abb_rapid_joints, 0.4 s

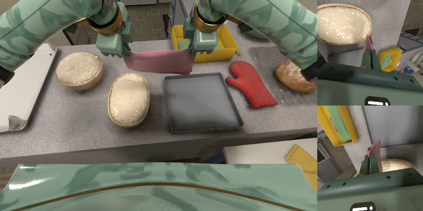R joints 79 28 -62 116 114 -139 34, 470 -105 272, 42 2 -91, -91 -4 -42, 4. L joints 78 30 -61 118 112 -134 26, 459 100 271, 41 -7 -91, 90 -15 42, 5. Torso joints 427. Base. Head 0 60. Camera 106 -1 547, 50 0 -87, 0 -100 0
T_ROB_R: MoveAbsJ [78.5,28.2,-62.2,115.5,113.5,-138.5,34.2], vmax, fine, tool0;
T_ROB_R: g_MoveTo 4.3;
T_ROB_L: MoveAbsJ [77.6,29.7,-61.4,118.2,112.3,-134.4,26.1], vmax, fine, tool0;
T_ROB_L: g_MoveTo 4.7;
Set_torso [426.8];
Set_base [0.0,0.0,0.0];
Set_head [0.1,60.1];

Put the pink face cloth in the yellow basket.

T_ROB_R: MoveAbsJ [78.8,27.9,-62.6,115.5,113.5,-138.6,34.7], vmax, fine, tool0;
T_ROB_R: g_MoveTo 2.1;
T_ROB_L: MoveAbsJ [77.3,30.1,-61.1,118.6,112.2,-134.3,25.7], vmax, fine, tool0;
T_ROB_L: g_MoveTo 3.9;
Set_base [6.9,-59.2,-1.1];
